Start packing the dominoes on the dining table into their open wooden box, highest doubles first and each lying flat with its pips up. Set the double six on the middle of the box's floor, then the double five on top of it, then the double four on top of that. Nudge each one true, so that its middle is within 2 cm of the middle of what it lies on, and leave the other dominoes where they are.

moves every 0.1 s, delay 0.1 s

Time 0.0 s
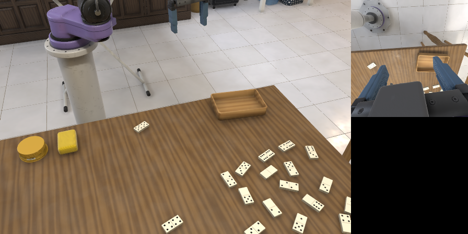C541 R508609478506600498590496542094e456510459

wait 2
R503501502501502500500
R508502505503505499500
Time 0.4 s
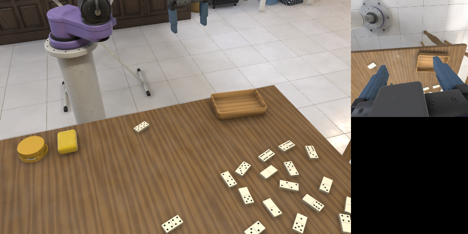C541 R508609478506600498591496542094e456510459

R513504507505509499500
R518505509507512499500
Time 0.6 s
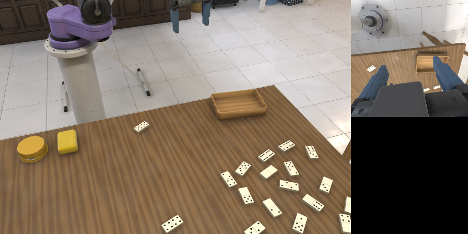C541 R510610480506600501593494537094e457510460

R525506510509515498500
R531507510511519497500e521505506
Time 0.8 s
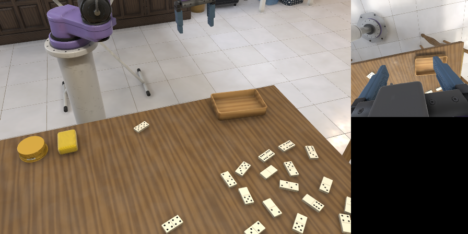C541 R514611482507600506596491527094e460511461

R537508508512523497500e524506507
R544509506512526496500e528509505
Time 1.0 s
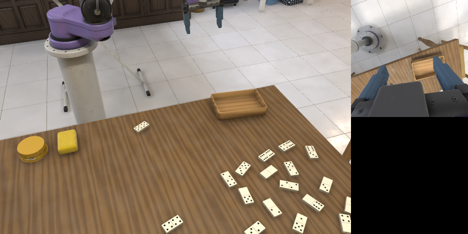C541 R522613484511599513599488511094e465512462

R550510501513528495500e530512502
R554511493513531494500e531513500
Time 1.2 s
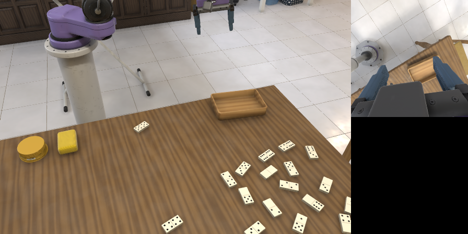C541 R532615485517597519598485489094e471514463

R557512485512534493500e532515498
R558514476512537493500e532518495
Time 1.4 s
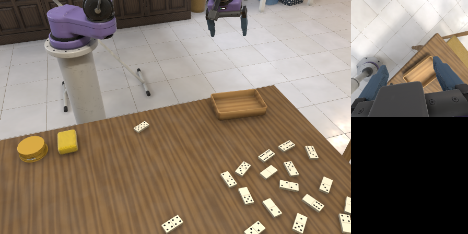C541 R544617482527594523592483464094e478517463

R557516465511539493500e532520492
R553519455510540493500e531522489
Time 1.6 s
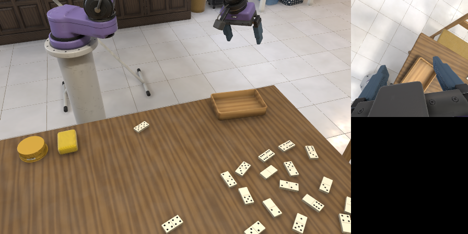C541 R557621476538590522577483438094e485521462

R547521446509541494500e529524487
R539523438508542494500e526525485
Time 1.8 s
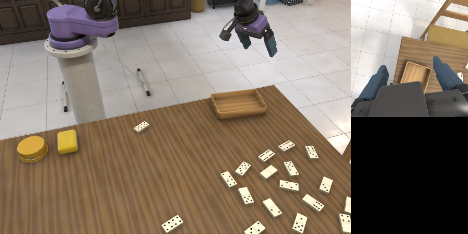C541 R568625466548587515554485417094e492526460

R529525434507542495500e523526484
R518527431506541496500e520526483
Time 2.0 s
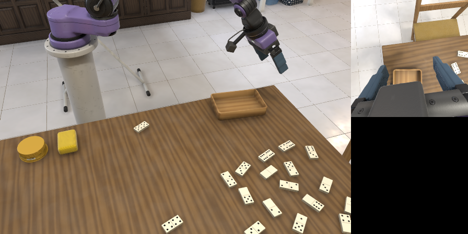C541 R576631452554584504524489404094e498531456

R508528431505539496500e516526482
R499529434503537497500e513526482
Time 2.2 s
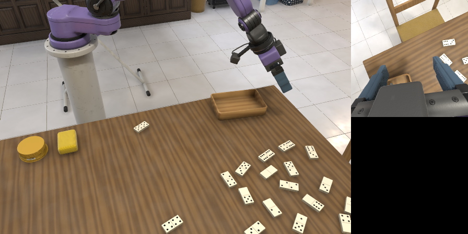C541 R579637437556583491494493400094e503537452

R491528439503535498500e510525483
R485527445503532499500e508523484
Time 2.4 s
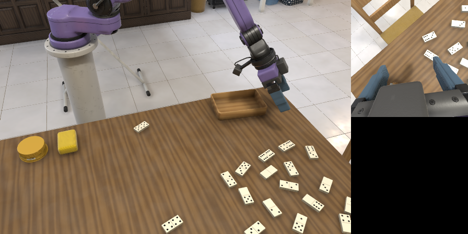C541 R578643423553582478467496406094e506543448

R481525452502529500500e505521486
R480523461502525501500e504519488
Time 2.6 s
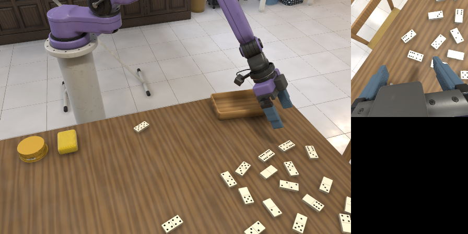C541 R574649411547582468446499416094e508548444

R480520469502521501500
R482516476501517500500
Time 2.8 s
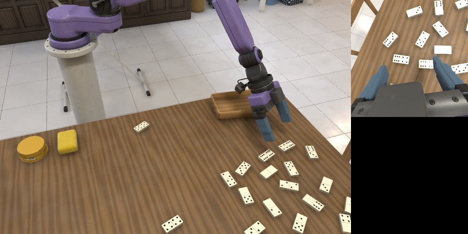C541 R569654403540583462431499427094e508552442

R486511483501512500500
R491507490501507500500
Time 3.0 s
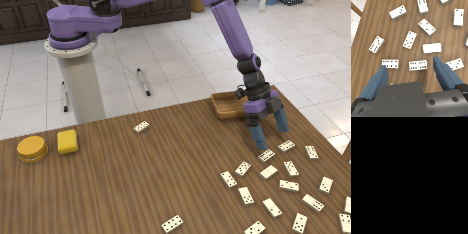C541 R566657398535584458423500436094e509555439

R496503495500503500500
hold
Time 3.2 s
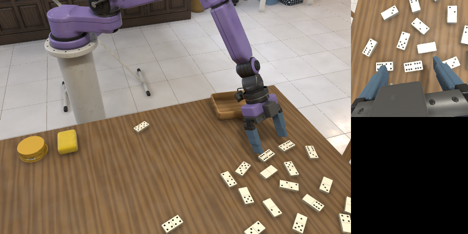C541 R564659396534584457421501439094e508556438

hold
R500500501500500500468
hold
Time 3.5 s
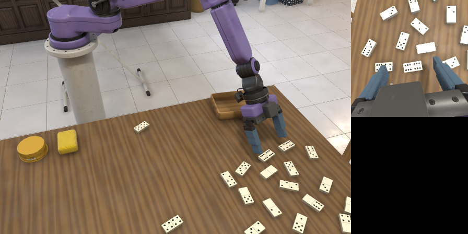C541 R564659396533584457421500439094e509556438

hold
hold
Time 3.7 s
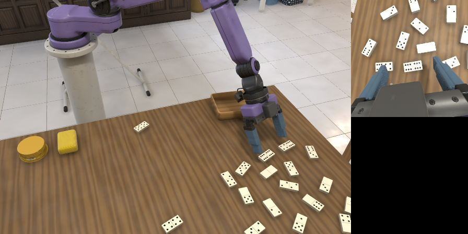C541 R564659396533584457421500439084e509556438

hold
hold
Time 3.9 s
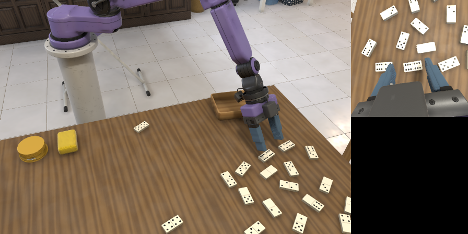C541 R564659396533584457421500439062e509556438

R500504499
R499517498
R499526496
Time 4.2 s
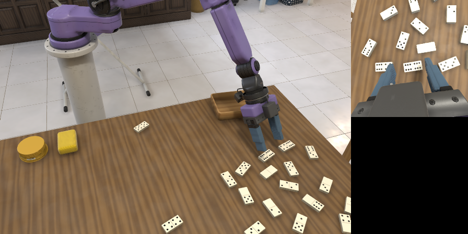C541 R564659396533584457421500439062e509557438

R500522497
R501513498
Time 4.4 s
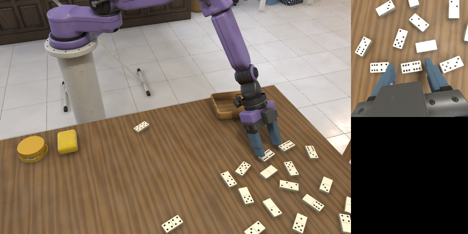C541 R563665395533584457421500439062e510562437

R501506499
R501503498e500505502
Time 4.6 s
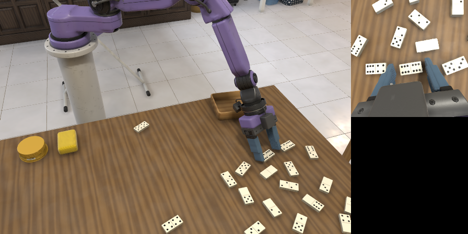C541 R564668395533584457421500439062e510565437

R501502499
hold
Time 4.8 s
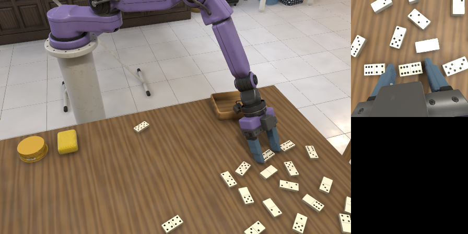C541 R564669395533584457421500439062e510566437

hold
R500500500500500500460
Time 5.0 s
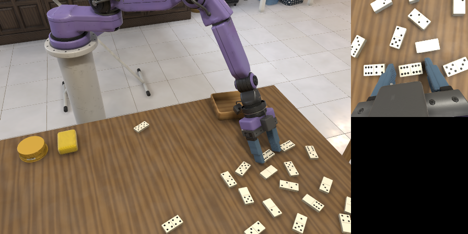C541 R564669395533584457421500439062e510566437

R500500500500500500460
R500500500500500500460
R500500500500500500460
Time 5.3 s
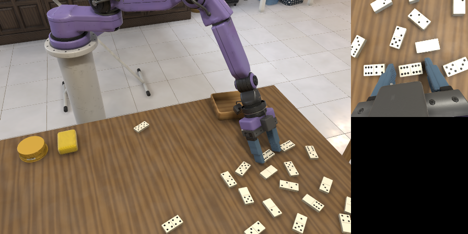C541 R564669395533584457421500439058e510566437

R500500501500500500490
R500500501500500500490
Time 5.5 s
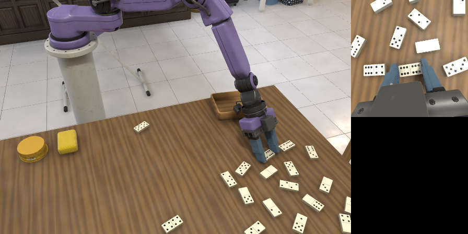C541 R564669395533584457421500439047e510566437

R500500500500500500490
hold
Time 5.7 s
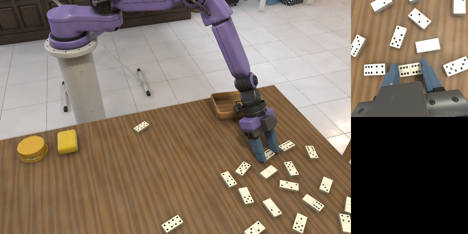C541 R564669395533584457421500439047e510566437

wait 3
R499490502
R498480506
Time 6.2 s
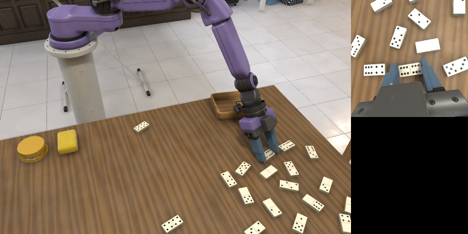C541 R564669395533584457421500439047e510566437

R496475517500501501500
R493475529500502501500
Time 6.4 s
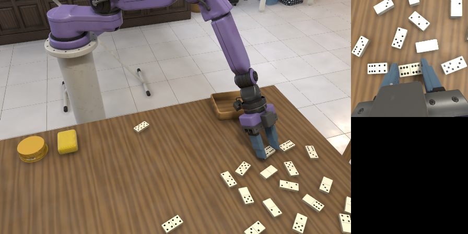C541 R564665396534584457421500439047e510562438

R491480538500503500500
R489487542500503500500
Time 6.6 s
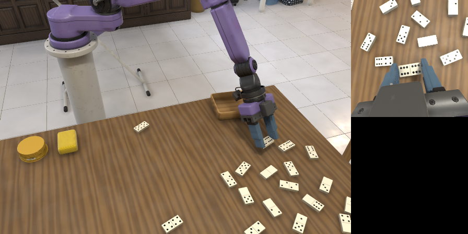C541 R562659402532584456420500440047e509556443

R489493545500503500500
R489497546500503500500
